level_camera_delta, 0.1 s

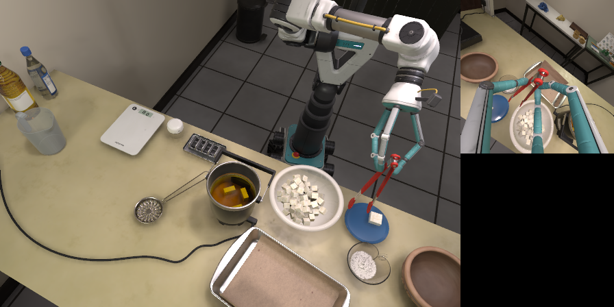R 390 663 430, -22 65 -73, -96 0 28, 13, tips 0 -29 199, 4 3 199, -4 4 200. Base. Camera 1040, 3 82 57, 100 -3 0

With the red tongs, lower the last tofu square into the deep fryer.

R550523498499508500487t500509498i491495496m511493495 B500500500
